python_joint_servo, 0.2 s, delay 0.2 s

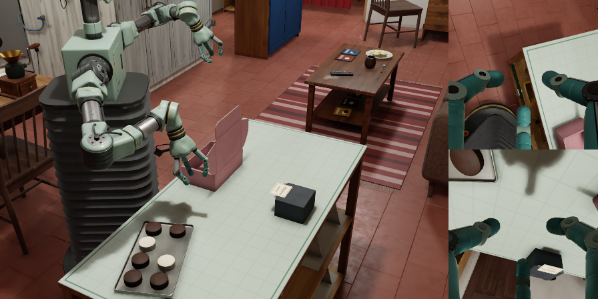R joints 32 74 -38 134 92 -111 36, 394 -401 167, 32 -16 -93, 63 78 8, 61, tips 0 -38 146, 33 19 146, -33 19 146. L joints 93 67 -75 127 -146 119 4, 472 347 334, 45 13 -88, 88 -25 41, 50, tips 0 33 147, 29 -17 147, -29 -16 147. Torso joints 412. Base. Camera 476 -1827 1097, 1 86 -50, 100 -2 -1
right.servo_j([0.550, 1.296, -0.657, 2.331, 1.610, -1.934, 0.635])
right.gripper.move(0.061)
right.move_thumb(0.000, -0.038, 0.146)
right.move_index(0.033, 0.019, 0.146)
right.move_middle(-0.033, 0.019, 0.146)
left.servo_j([1.626, 1.163, -1.311, 2.223, -2.549, 2.078, 0.074])
left.gripper.move(0.050)
left.move_thumb(0.000, 0.033, 0.147)
left.move_index(0.029, -0.017, 0.147)
left.move_middle(-0.029, -0.016, 0.147)
torso.move(0.412)
base.move(0.000, 0.000, 0.000)

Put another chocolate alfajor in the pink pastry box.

right.servo_j([0.203, 1.574, -0.676, 2.128, 1.386, -1.250, 0.006])
right.move_thumb(0.000, -0.039, 0.146)
right.move_index(0.034, 0.019, 0.146)
left.servo_j([1.626, 1.161, -1.312, 2.221, -2.550, 2.079, 0.074])
base.move(0.000, 0.000, 0.001)
